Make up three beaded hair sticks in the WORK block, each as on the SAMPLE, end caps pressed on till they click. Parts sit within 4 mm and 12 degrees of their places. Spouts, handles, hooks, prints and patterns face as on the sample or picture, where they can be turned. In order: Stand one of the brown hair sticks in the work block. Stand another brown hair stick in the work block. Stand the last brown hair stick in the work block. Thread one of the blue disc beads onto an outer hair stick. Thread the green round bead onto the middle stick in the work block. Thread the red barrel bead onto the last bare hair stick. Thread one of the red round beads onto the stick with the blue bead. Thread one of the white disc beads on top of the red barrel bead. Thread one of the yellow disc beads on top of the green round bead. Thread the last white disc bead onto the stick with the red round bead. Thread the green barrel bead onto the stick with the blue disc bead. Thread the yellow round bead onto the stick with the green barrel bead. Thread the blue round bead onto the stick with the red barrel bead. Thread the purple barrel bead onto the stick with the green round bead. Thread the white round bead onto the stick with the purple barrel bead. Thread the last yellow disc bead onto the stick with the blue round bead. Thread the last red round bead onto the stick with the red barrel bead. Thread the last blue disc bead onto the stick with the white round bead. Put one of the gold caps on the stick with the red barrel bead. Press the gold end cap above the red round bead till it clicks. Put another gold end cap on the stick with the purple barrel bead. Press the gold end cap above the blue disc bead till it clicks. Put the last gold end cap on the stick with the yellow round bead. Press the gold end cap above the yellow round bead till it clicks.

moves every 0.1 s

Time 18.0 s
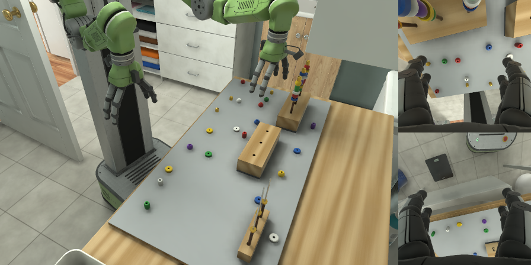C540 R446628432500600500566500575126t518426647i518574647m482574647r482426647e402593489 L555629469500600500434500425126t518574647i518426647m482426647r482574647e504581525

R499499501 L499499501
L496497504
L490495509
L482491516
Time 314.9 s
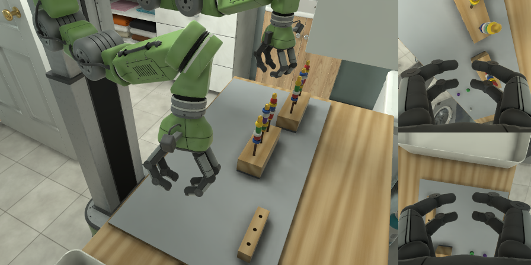C540 R489611341490594468405500530024t518479630i518520631m482520630r482480630e440576410 L553611455500600499554499416020t518518631i518482631m482482631r482518630e492569498

L510504540e499507515
L507503528e500507509
L503501514e500502504
L500500505e500499500
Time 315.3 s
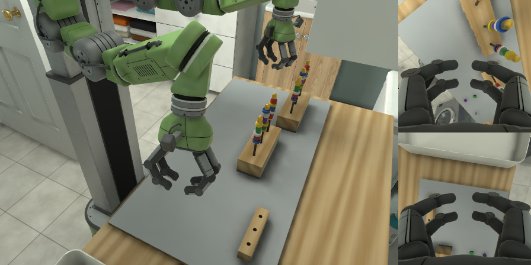C540 R489611341490594468405500530024t518479630i518520631m482520630r482480630e440576410 L556612468500600499554499416020t518518631i518482631m482482631r482518630e491571504

Le500500499
hold
hold
hold
hold
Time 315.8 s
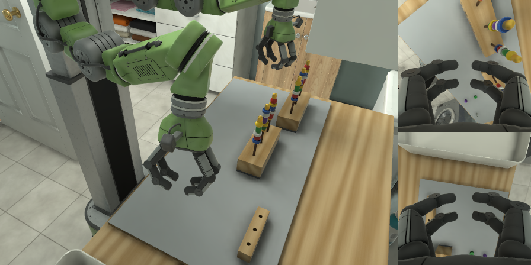C540 R489611341490594468405500530024t518479630i518520631m482520630r482480630e440576410 L556612468500600500554500416020t518518631i518482631m482482631r482518630e491571504

L500500500
hold
L499499500
hold
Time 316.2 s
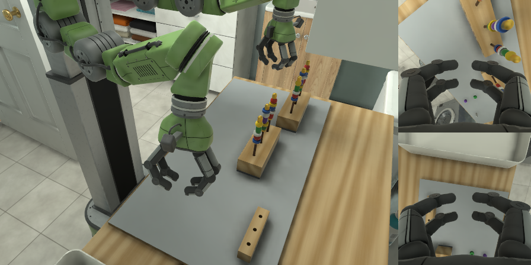C540 R489611341490594468405500530024t518479630i518520631m482520630r482480630e440576410 L556612468500600500554500416020t518518631i518482631m482482631r482518630e491571503

hold
hold
L499500501
hold
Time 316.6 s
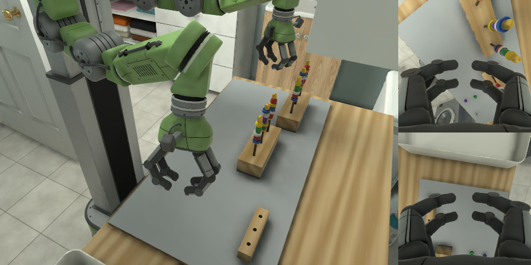C540 R489611341490594468405500530024t518479630i518520631m482520630r482480630e440576410 L556612468500600500554500416020t518518631i518482631m482482631r482518630e491571503

hold
hold
hold
hold
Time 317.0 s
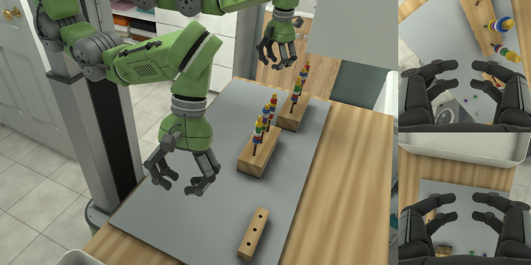C540 R489611341490594468405500530024t518479630i518520631m482520630r482480630e440576410 L556612468500600500554500416020t518518631i518482631m482482631r482518630e491571503

done
